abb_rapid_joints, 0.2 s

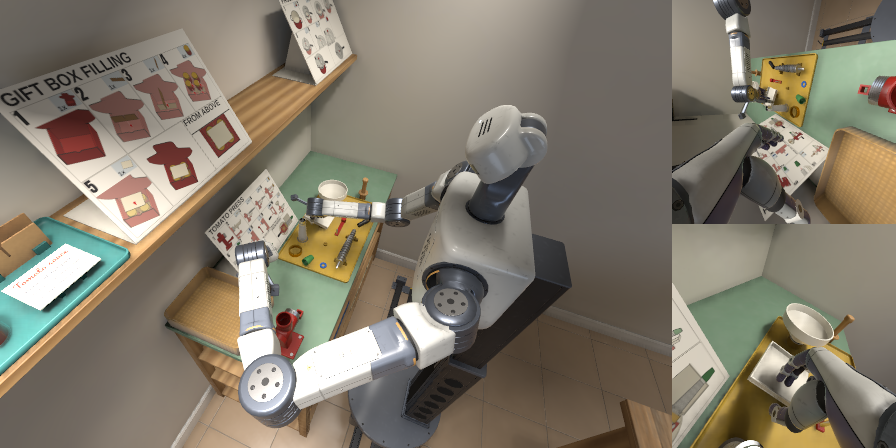R joints 28 19 -26 67 -13 -89 111, 600 -369 871, 20 -4 -98, -3 -100 4, 32, tips 15 23 124, 24 69 126, 6 71 125, -10 40 66, -21 39 60. L joints 75 43 -85 98 85 -48 -71, 596 101 1091, 59 0 -80, 30 93 22, 96, tips 15 12 123, 21 -106 124, 4 -106 125, -13 -107 122, -28 -104 102. Torso joints 868. Base. Camera 198 572 1891, 21 -67 -72, -93 -36 6
T_ROB_R: MoveAbsJ [28.1,18.9,-25.8,66.6,-12.9,-88.8,111.1], vmax, fine, tool0;
T_ROB_R: g_MoveTo 31.7;
T_ROB_R: Set_thumb [15.1,23.1,124.4];
T_ROB_R: Set_index [23.8,68.9,125.7];
T_ROB_R: Set_middle [6.3,70.8,125.4];
T_ROB_R: Set_ring [-10.1,40.0,65.9];
T_ROB_R: Set_little [-21.0,38.6,60.0];
T_ROB_L: MoveAbsJ [75.0,43.0,-84.6,98.2,84.6,-48.0,-70.8], vmax, fine, tool0;
T_ROB_L: g_MoveTo 96.0;
T_ROB_L: Set_thumb [15.1,12.0,123.1];
T_ROB_L: Set_index [21.1,-105.7,124.2];
T_ROB_L: Set_middle [4.0,-106.2,125.3];
T_ROB_L: Set_ring [-12.5,-106.9,121.5];
T_ROB_L: Set_little [-28.1,-104.4,102.2];
Set_torso [868.1];
Set_base [0.0,0.0,0.0];

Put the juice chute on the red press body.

T_ROB_R: MoveAbsJ [28.3,18.4,-26.1,63.7,-13.3,-86.1,111.8], vmax, fine, tool0;
T_ROB_R: g_MoveTo 26.3;
T_ROB_R: Set_thumb [15.6,28.4,123.4];
T_ROB_R: Set_index [23.3,64.9,124.2];
T_ROB_R: Set_middle [6.7,66.9,124.4];
T_ROB_R: Set_ring [-10.2,40.0,64.9];
T_ROB_R: Set_little [-20.7,38.6,59.8];
T_ROB_L: Set_thumb [15.0,12.0,123.1];
T_ROB_L: Set_index [21.1,-105.6,124.2];
T_ROB_L: Set_middle [3.9,-106.2,125.3];
Set_base [0.0,-0.2,0.0];
